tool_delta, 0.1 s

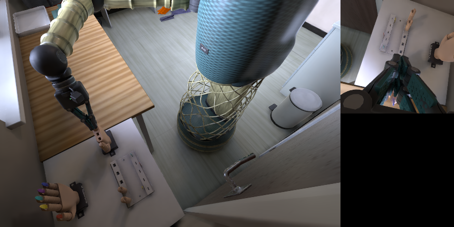R -298 511 272, 24 88 -40, -86 0 -51, 1. Base. Camera 759, -2 86 52, 100 2 0

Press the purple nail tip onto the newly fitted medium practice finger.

R483511474500500499499
